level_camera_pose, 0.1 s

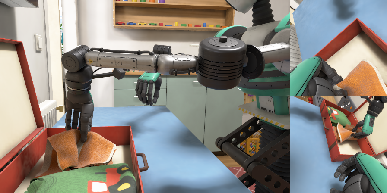R 30 163 863, 1 100 0, -53 1 -85, 23, tips 15 28 124, 21 65 125, 4 65 125, -13 66 121, -28 68 109. L -168 216 599, -3 96 -27, 14 -27 -95, 5, tips 16 -32 125, 21 -52 126, 3 -51 127, -13 -47 121, -28 -49 109. Base. Camera 304, 0 17 99, 100 -1 0
R507541466501600500447501415023t500500500i500500500m500500500r500500500l500500500 L458554400497596473514473405005t500500500i500500500m500500500r500500500l500500500 B500500500

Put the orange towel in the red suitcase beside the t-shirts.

R507541466501600500447500415023i500501500r500501500 L458557402497595470514471405001t505455477i498526487m503515491
